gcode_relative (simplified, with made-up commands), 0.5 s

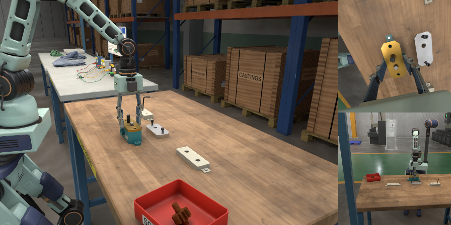R 430 -19 73, -1 0 -100, 96 26 -1, 57. Base. Camera 373 -1008 431, 20 93 -31, 98 -21 0

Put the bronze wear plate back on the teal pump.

G91 G1 X0.5 Y-0.7 Z-1.0 A0.0 B0.0 C0.0 S72.1
